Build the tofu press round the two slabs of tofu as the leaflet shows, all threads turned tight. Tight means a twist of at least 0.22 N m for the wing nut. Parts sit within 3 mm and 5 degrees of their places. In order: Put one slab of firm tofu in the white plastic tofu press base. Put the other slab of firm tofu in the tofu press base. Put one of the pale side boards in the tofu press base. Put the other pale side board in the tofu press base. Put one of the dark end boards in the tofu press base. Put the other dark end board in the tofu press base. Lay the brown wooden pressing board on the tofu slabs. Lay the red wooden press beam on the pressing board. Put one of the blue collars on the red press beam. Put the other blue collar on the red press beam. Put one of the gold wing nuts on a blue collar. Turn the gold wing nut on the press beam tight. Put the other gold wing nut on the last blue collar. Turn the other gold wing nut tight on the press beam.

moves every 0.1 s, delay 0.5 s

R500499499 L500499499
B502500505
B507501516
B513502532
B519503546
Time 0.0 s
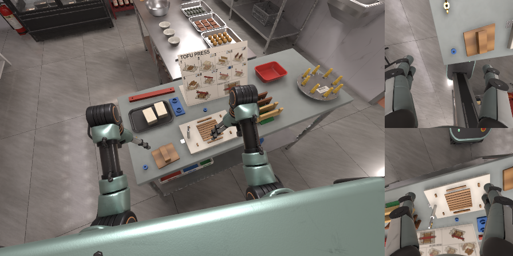C558 R537658340500600500401500483126t500425646i512574647m488574647e550626266 L432658320500600500599500517126t500575645i512426647m488426647e447626247

B524503558
B528504565
B528504568
B528505568
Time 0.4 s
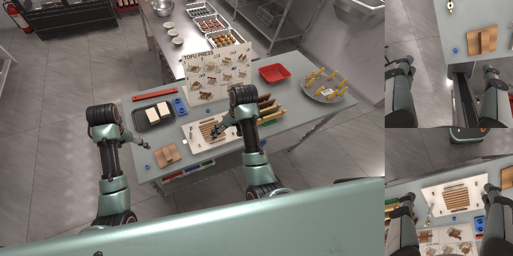C558 R537658341500600500401500483126t500425646i512574647m488574647e550627266 L431657321500600500599500517126t500575645i512426647m488426647e447626248

B526504564
B522503554
B516502542
B511502527
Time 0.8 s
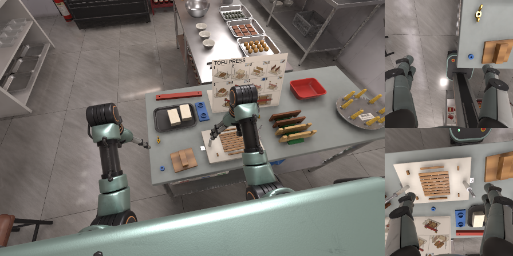C558 R537658340500600500401500483126t500425646i512574647m488574647e549626266 L432658320500600500599500517126t500575645i512426647m488426647e447626246

hold
hold
hold
hold
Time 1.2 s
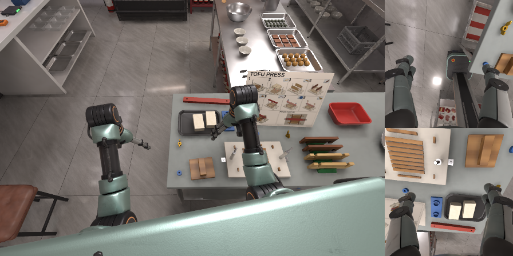C558 R537658340500600500401500483126t500425646i512574647m488574647e551626264 L432658320500600500599500517126t500575645i512426647m488426647e449626246

hold
hold
hold
hold
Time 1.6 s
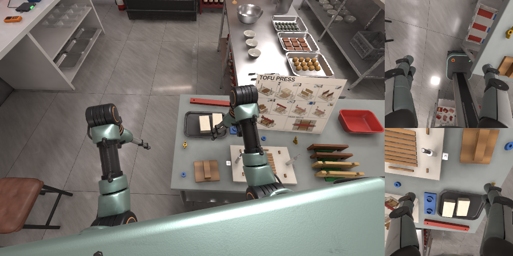C558 R537658340500600500401500483126t500425646i512574647m488574647e550627266 L432658320500600500599500517126t500575645i512426647m488426647e447626247

hold
hold
hold
R500504500e500504501 L500504500e499504501
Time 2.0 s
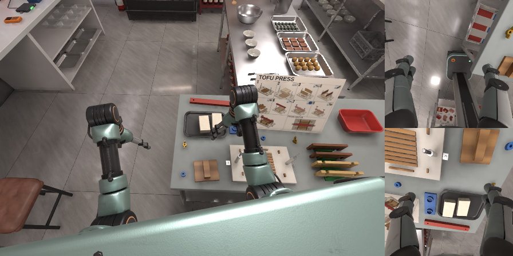C558 R537658340500600500401500483126t500425646i512574647m488574647e550626266 L432658320500600500599500517126t500575645i512426647m488426647e447626247

R500511500e500512501 L500511500e499512501
R500518499e500519501 L500518499e499519501
R500524499e500522500 L500524499e499522500
R500526499e500521499 L500526499e499521499
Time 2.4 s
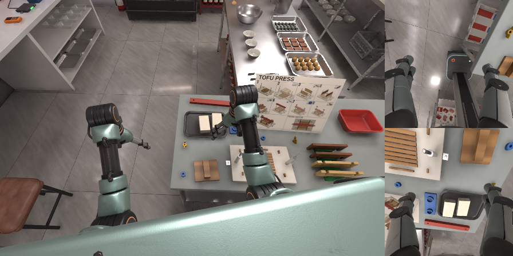C558 R537658340500600500401500483126t500425646i512574647m488574647e550626266 L432658320500600500599500517126t500575645i512426647m488426647e447626247

R500523498e500521500 L500523498e499521499
R500519498e500520501 L500519498e500520501
R500518499e500520501 L500518499e500520501
R500517499e500519502 L500518499e500519502
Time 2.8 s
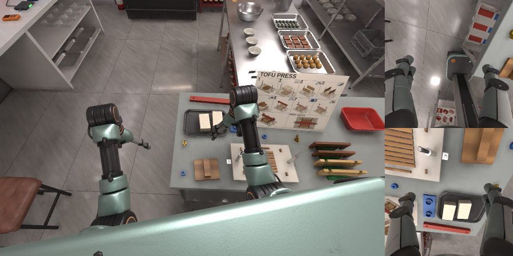C558 R537659340500600500401500483126t500425646i512574647m488574647e550625266 L432658320500600500599500517126t500575645i512426647m488426647e447625247

R500517499e500520502 L500518499e499520502
R500513499e499519503 L500513499e500519503
R500506499e499512503 Le500512503
L500500499
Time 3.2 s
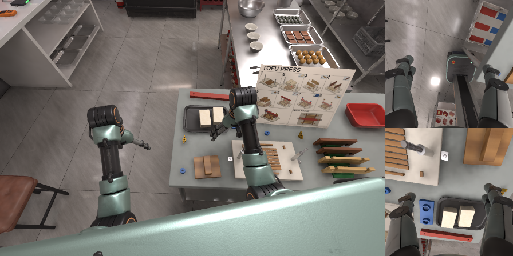C558 R537660340500600500401500483126t500425646i512574647m488574647e550626266 L432659320500600500599500517126t500575645i512426647m488426647e447625246

hold
hold
hold
R498500503500505500500t500503500i500497500m500497500
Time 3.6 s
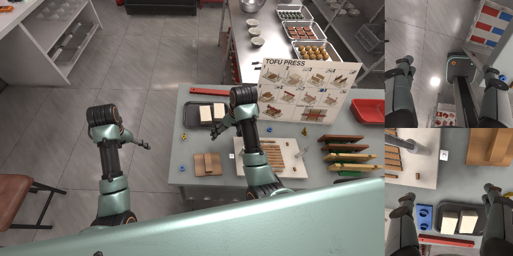C558 R537658340500600500401500483126t500425646i512574647m488574647e550626266 L432658320500600500599500517126t500575645i512426647m488426647e447625247

R494500509500511500500t500505500i500495500m500495500
R490500516500520500500
R486500522500528500500t500504500i500496500m500496500
R483500527500534500500t500504500i500496500m500496500
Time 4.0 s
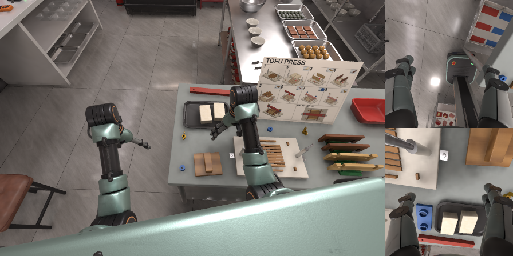C558 R537658340500600500401500483126t500425646i512574647m488574647e550626266 L432657320500600500599500517126t500575645i512426647m488426647e447626247

R482501529500537500500t500503500i500499500m500499500
R481501530501539500500t500506502i500495501m500495501
R481501530501539500500t500501500i500499500m500499500
R481500530501539500500t500505501i500495501m500495501
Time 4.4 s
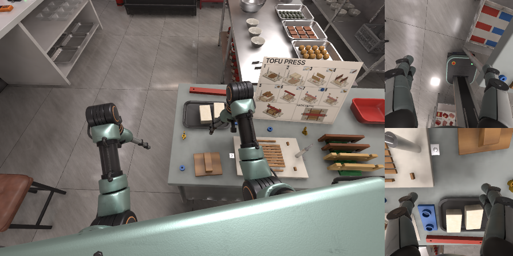C558 R534658346500600500400500506121t500430646i512569647m488569647e547625270 L432657320500600500599500517126t500575645i512426647m488426647e447626247

R481500530501538500500t500498499i500501499m500501499
R482501530501538500500t500504500i500497500m500497500
R483501528501536501500t500497499i500502499m500502499
R486503523501529501500
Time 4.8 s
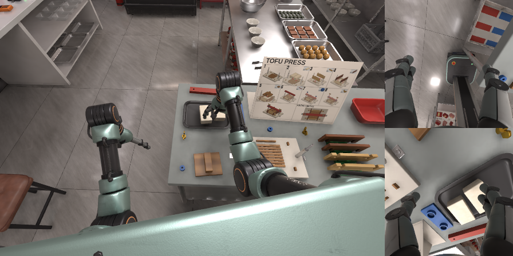C558 R526659359500600500419501558113t500435647i512565647m488565647e541620281 L432657320500600500599500517126t500575645i512426647m488426647e447626247

R489504517501523500500
R493504509501514500500
R497503503501506501500
R500502500
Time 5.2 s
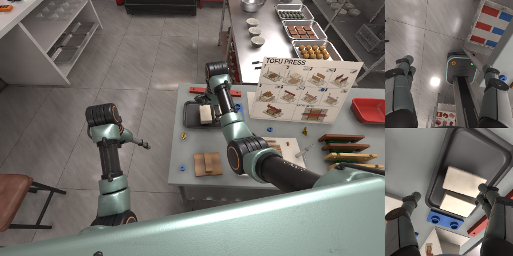C558 R518660372501600499464501593108t500437646i512563647m488563647e536610294 L432657320500600500599500517126t500575645i512426647m488426647e447626247

hold
R501499499500500500500
R500499499
hold
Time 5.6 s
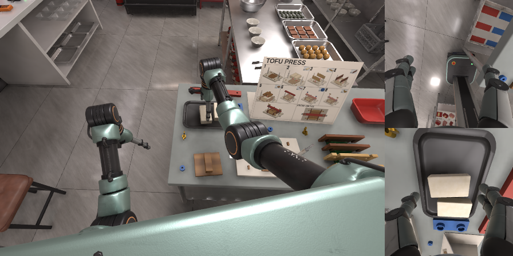C558 R513662379500600500493500600113t500434646i512564647m488564647e534602302 L432657320500600500599500517126t500575645i512426647m488426647e447626246

hold
hold
R500498498
hold
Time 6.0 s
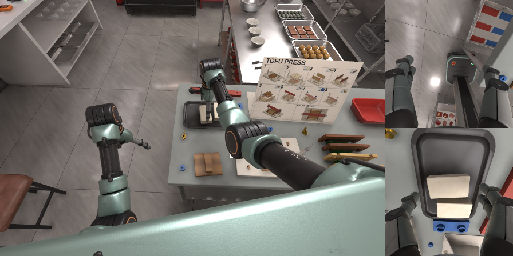C558 R514663379500600500493500600113t500434646i512564647m488564647e534602302 L432657320500600500599500517126t500575645i512426647m488426647e447626247

R501498498
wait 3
R500503499t500504500i500498500m500498500
R501509499t500507501i500495501m500495501
R501516499t500503500i500499500m500499500
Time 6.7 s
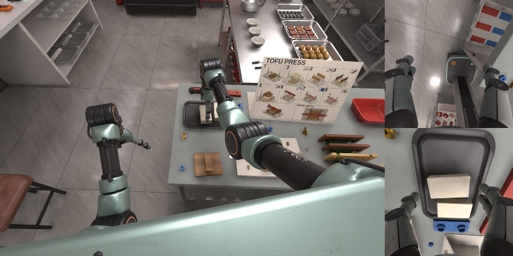C558 R514662379500600500493500600113t500434646i512564647m488564647e534602302 L432657320500600500599500517126t500575645i512426647m488426647e447626247

R501521499t500499500
R501519499t500497499
R501512499
R500506498
R500501498
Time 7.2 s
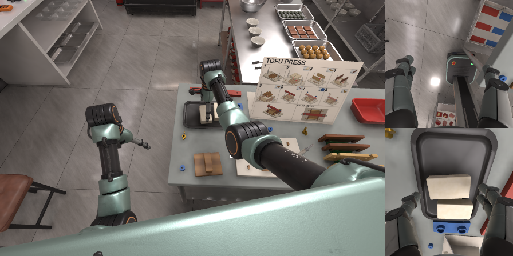C558 R514666379500600500493500600106t500438646i512562647m488562647e535602302 L432657320500600500599500517126t500575645i512426647m488426647e447626247

hold
hold
Rt500506500i500496500m500496500
hold
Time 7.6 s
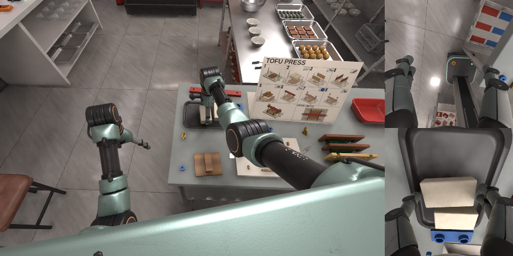C558 R514673379500600500493500600109t500436645i512563647m488563647e535601303 L432657320500600500599500517126t500575645i512426647m488426647e447626246

Ri500495500m500495500
Ri500495500m500495500
Rt500501500i500495500m500495500
Rt500502500i500495500m500495500
Rt500499500i500499500m500499500
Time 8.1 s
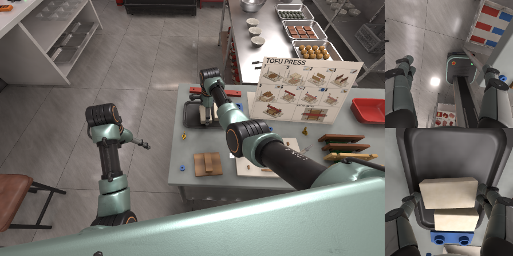C558 R514673379500600500493500600108t500437645i512562647m488562647e535601303 L432657320500600500599500517126t500575645i512426647m488426647e447626247

Rt500503501i500498501m500498501
Rt500504502i500497501m500497501
Rt500506501i500495501m500495501
Ri500495500m500495500
R500497499
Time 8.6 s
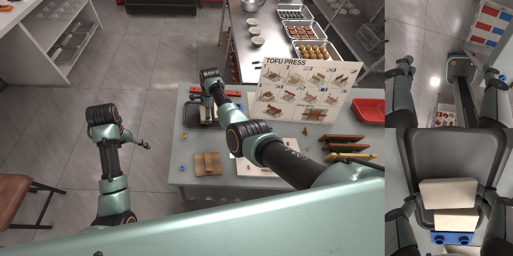C558 R514673379500600500493500600097t500441645i512556646m488556646e535601303 L432657320500600500599500517126t500575645i512426647m488426647e447626246

R500494499
R500488499m500497500
R501481499t500505500i500496500m500496500
R505474497
R510471494
R520475489500501500500
R530482484t500506500i500496500m500496500
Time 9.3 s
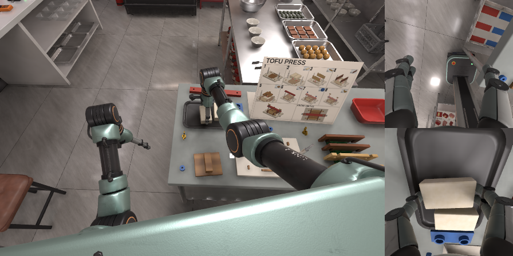C558 R514673379500600500493500600094t500443646i512554647m488554647e535601303 L432658320500600500599500517126t500575645i512426647m488426647e447626246

R540489479500502499500
R545495477
R547498475499502500500
R547498474
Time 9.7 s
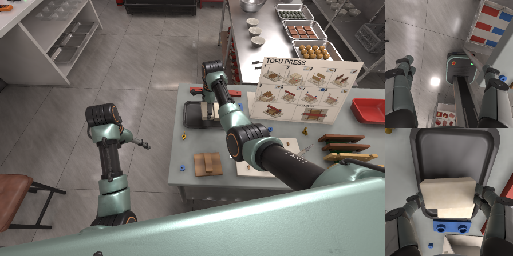C558 R516663378500600500493500600092t500444646i512553647m488553647e536604300 L432657320500600500599500517126t500575645i512426647m488426647e447626246

R544497472499502500500i500495500m500495500
R541497469500502500500
R536497464500502500500
R532497458t500506500i500495500m500495500
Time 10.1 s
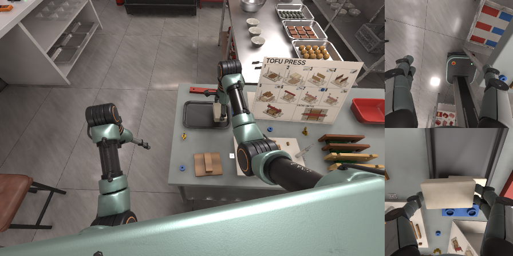C558 R535658369500600501495499600090t500445646i512553647m488553647e550616290 L432657320500600500599500517126t500575645i512426647m488426647e447626247

R529498456499502500500
R528498454
R527498454500502500500
R524498457500502500500
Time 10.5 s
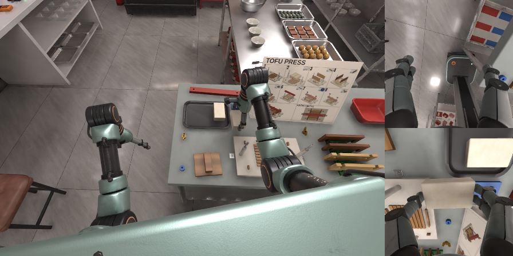C558 R554657356500600501498499600089t500446646i512552646m488552646e568621278 L432657320500600500599500517126t500575645i512426647m488426647e447626247

R519500464
R515502472499501500500
R509502484
R504502493t500506500i500495500m500495500
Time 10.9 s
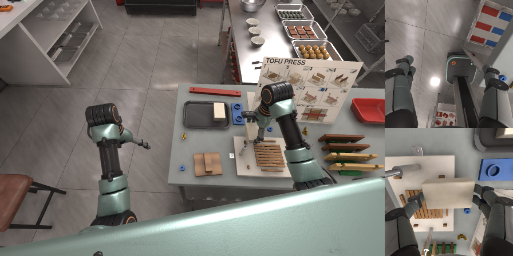C558 R565657339500600500500500600087t500447645i512551646m488551646e585621265 L432657320500600500599500517126t500575645i512426647m488426647e447626247

R501500497
hold
hold
hold
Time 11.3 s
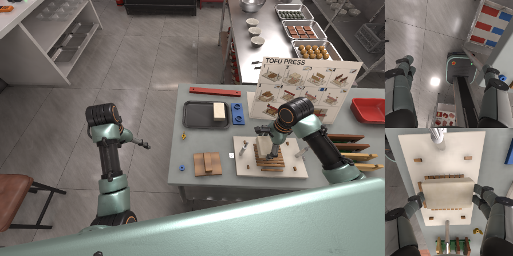C558 R574657324500600500502500600086t500447645i512551646m488551646e606610252 L431657321500600500599500517126t500575645i512426647m488426647e447626247

R499500499499501501500
R499502499
R499508499499500501500
R499513499
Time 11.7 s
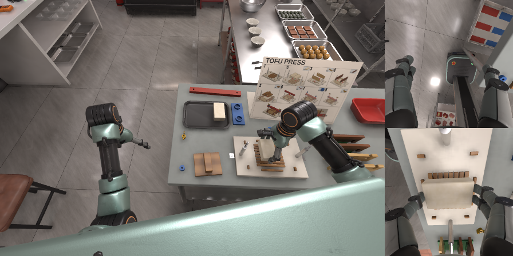C558 R575658322500600500503500600085t500448645i512550646m488550646e609607251 L431657320500600500599500517126t500575645i512426647m488426647e447626247

R499515499
R500515499
R500510499
R499506499
R499502499t500506500i500495500m500495500
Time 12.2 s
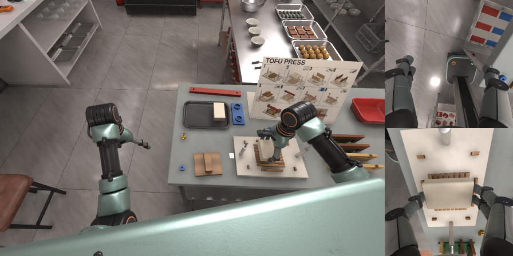C558 R575660322499600498503502600084t500448645i512550646m488550646e608608251 L432657320500600500599500517126t500575645i512426647m488426647e447626247

hold
hold
hold
hold
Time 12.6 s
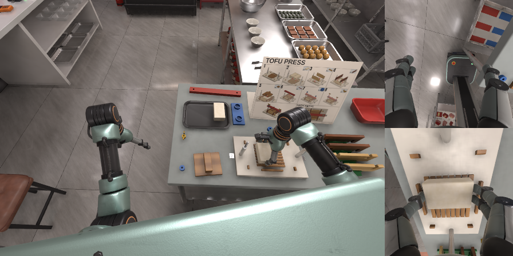C558 R575667322498600498503502600084t500448645i512549646m488549646e604612249 L432657320500600500599500517126t500575645i512426647m488426647e447626247

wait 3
R499499499t500503500i500498500m500498500
Rt500499500i500501500m500501500
Rt500498500i500502500m500502500
Rt500497500i500503500m500503500
Rt500496500i500504500m500504500
Rt500493500i500508500m500508500
Rt500489500i500514500m500514500
Rt500490500
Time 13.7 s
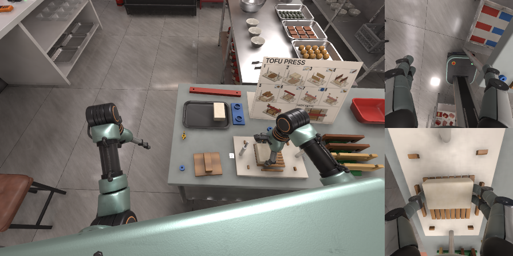C558 R575668322499600498503502600087t500447645i512551646m488551646e603613249 L432657320500600500599500517126t500575645i512426647m488426647e447626247

Rt500493500i500507500m500507500
hold
hold
hold
hold
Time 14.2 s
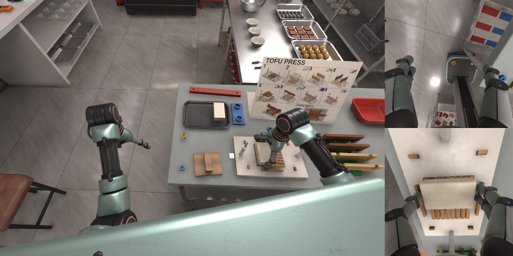C558 R575668322499600498503502600105t500438645i512561647m488561646e603613249 L432657320500600500599500517126t500575645i512426647m488426647e447626247

hold
R499496499
R499491499
R498485502
R495480507
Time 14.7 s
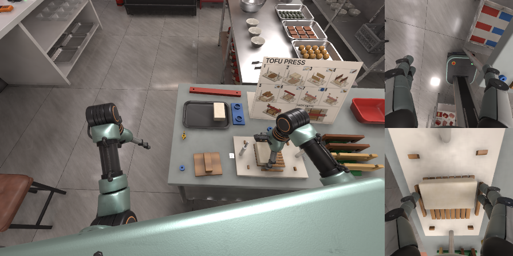C558 R575668322499600498503502600114t500433645i512565646m488565646e603613249 L432657320500600500599500517126t500575645i512426647m488426647e447626247

R489480515
R482485525
R475491533
R471496538
R469499541501500499500
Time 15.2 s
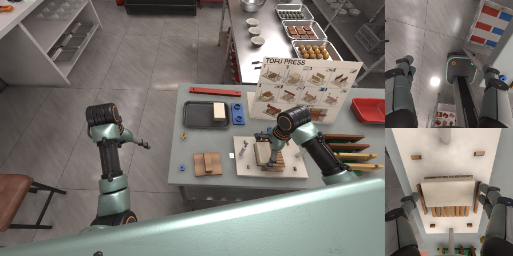C558 R574665323499600498503502600114t500433645i512565646m488565646e605612250 L432657320500600500599500517126t500575645i512426647m488426647e447626247

R468500543
R469500543
R470500542
R470501541
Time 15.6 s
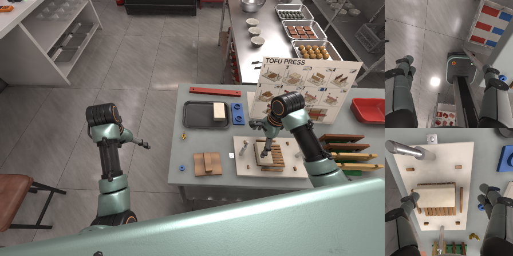C558 R567658333498600498503502600114t500433645i512565646m488565646e591619261 L431657321500600500599500517126t500575645i512426647m488426647e447626247

R469501542
R470501541502500499500
R472501540
R476502534
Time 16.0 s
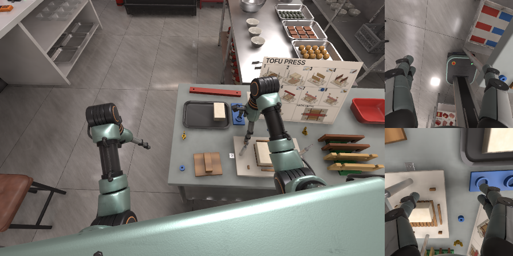C558 R552659354499600498503502600114t500433645i512565646m488565646e563620281 L432657320500600500599500517126t500575645i512426647m488426647e447626247

R482504527
R489505517
R495503507
R498502501
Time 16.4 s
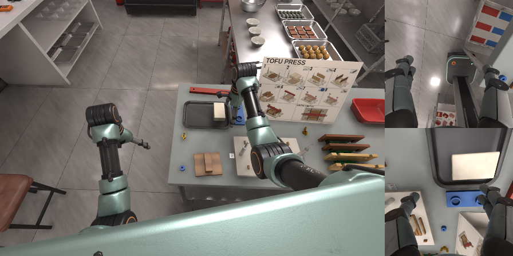C558 R539660373500600499503501600114t500433645i512565646m488565646e550610297 L432658320500600500599500517126t500575645i512426647m488426647e447626247

R500501499
hold
hold
hold
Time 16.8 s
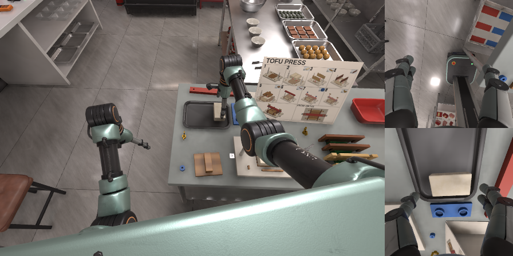C558 R532662383500600499503501600114t500433645i512565646m488565646e545602305 L432658320500600500599500517126t500575645i512426647m488426647e447626246

hold
hold
R501499499
hold
hold
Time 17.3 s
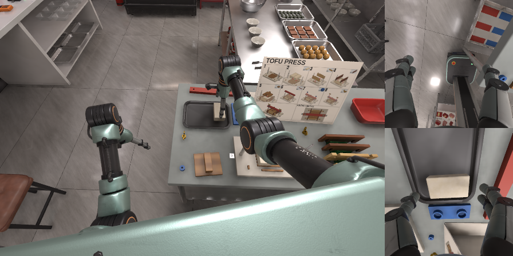C558 R532663384500600500503500600114t500433645i512565646m488565646e545602305 L432657320500600500599500517126t500575645i512426647m488426647e447626247

hold
R501503498500499500500t500503500i500498500m500498500
R501509498
R501516498
R500520499
R500518499
R500512498501500500500
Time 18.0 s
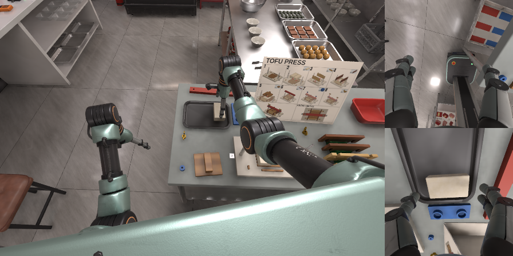C558 R532663384500600500503500600114t500433645i512565646m488565646e545602305 L432657320500600500599500517126t500575645i512426647m488426647e447626247

R500505498
hold
hold
hold
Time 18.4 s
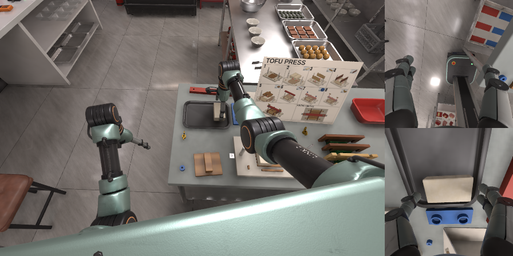C558 R532670384500600499502501600110t500436645i512563646m488563646e545601306 L432657320500600500599500517126t500575645i512426647m488426647e447626247

R500499499t500504500i500495500m500495500
Rm500494500
Rt500504500i500494500
Rt500503500i500494500m500494500
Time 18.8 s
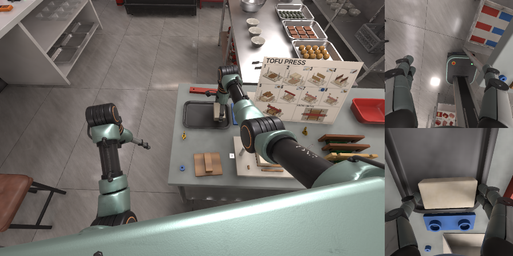C558 R532673384500600500502500600109t500436645i512563646m488563646e545601306 L432657320500600500599500517126t500575645i512426647m488426647e447626247

Ri500494500m500494500
Rt500497500i500494500m500494500
Rt500500501i500498501m500498501
Rt500505501i500497501m500497501
Rt500507501
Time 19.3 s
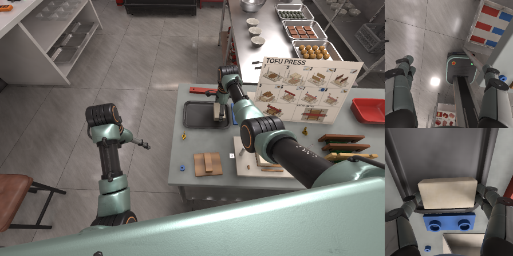C558 R532673384500600500502500600100t500440645i512558646m488558646e545601306 L432657320500600500599500517126t500575645i512426647m488426647e447626247

Rt500508501i500496500m500496500
hold
R500497499
R499494499i500496500m500496500
R495489496500498500500
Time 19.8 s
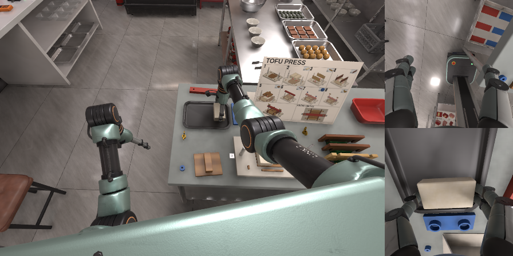C558 R532673384500600500502500600096t500440646i512554647m488554647e545601306 L432657320500600500599500517126t500575645i512426647m488426647e447626247

R490486492500495500500 L500499499
R481487487500491500500t500506500i500495500m500495500
R474490484500488500500
R477495485500490500500
R483497489500492500500
R492498494
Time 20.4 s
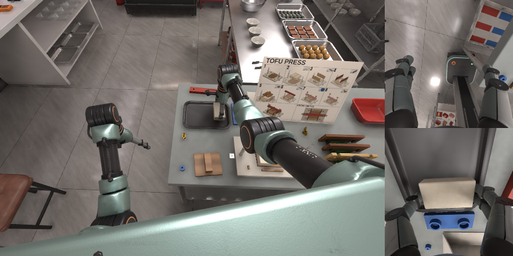C558 R531671383500600500500500600093t500443646i512553647m488553647e544603304 L432657320500600500599500517126t500575645i512426647m488426647e447626246

hold
R500499498500500500500t500506500i500495500m500495500
hold
R500498499
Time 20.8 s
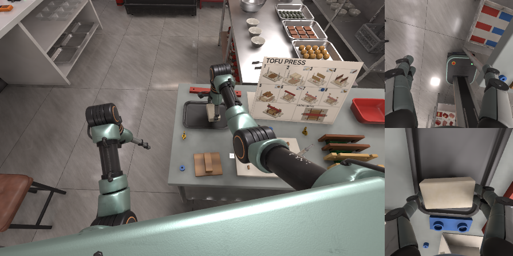C558 R522668378500600500487500599091t500444646i512552646m488552646e540606300 L432657320500600500599500517126t500575645i512426647m488426647e447626247

R500494499e500494502 L500496499e499496501
R500489499e500489502 L500490499e499490501
R500483499e500483502 L500484499e499484501
R500478499e500479502 L500478498e499480502
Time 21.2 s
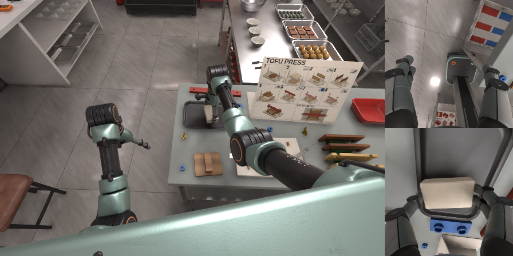C558 R520668376500600500483500599089t500445646i512551646m488551646e538607298 L432658320500600500599500517126t500575645i512426647m488426647e447626247

R500473498t500506500i500494500m500494500e500478502 L500474498e500479503
R500473498e500478501 L500474499e500478503
R500476498e500478502 L501477499e500479503
R500479499e500478502 L501480499e499479502
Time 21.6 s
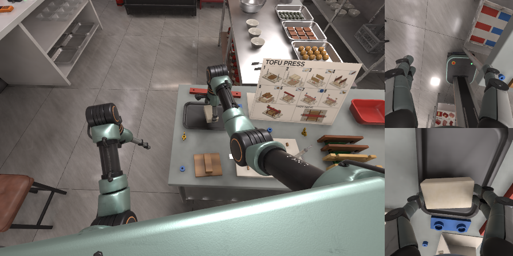C558 R520668376500600500483500599088t500446646i512551646m488550646e538608298 L432657320500600500599500517126t500575645i512426647m488426647e447627246

R500479499e500477502 L500480499e499479501
R500479499e500478502 L500479499e499479501
R500477499e500478502 L500478498e499479501
R501478498e500478502 L500479498e499480501
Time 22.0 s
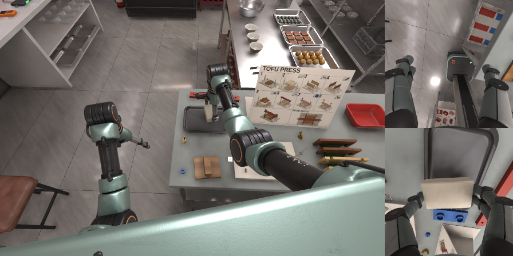C558 R520666376500600500483500599086t500446645i512549646m488549646e538607298 L432656320500600500599500517126t500575645i512426647m488426647e448626247

R501479498e500478502 L500480499e499480501
R500478499e500478502 L500479499e499479502
R500478499e500478502 L500479499e499479502
R500478499e500478502 L500479499e499479501
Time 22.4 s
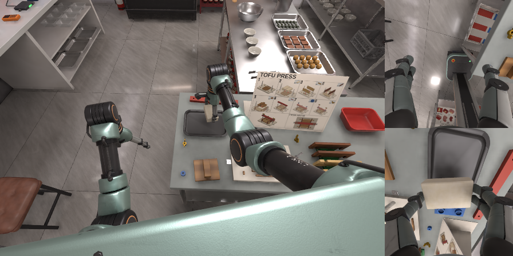C558 R520666377500600500483500599085t500447645i512549646m488549646e538608298 L432656320500600500599500517126t500575645i512426647m488426647e448627247

R500478498e500477502 L500478499e499479501
R500480498e500477502 L500481498e499479500
R500486498t500506500i500495500m500495500e500479502 L500487498e499481499
R500492499e500487502 L500493499
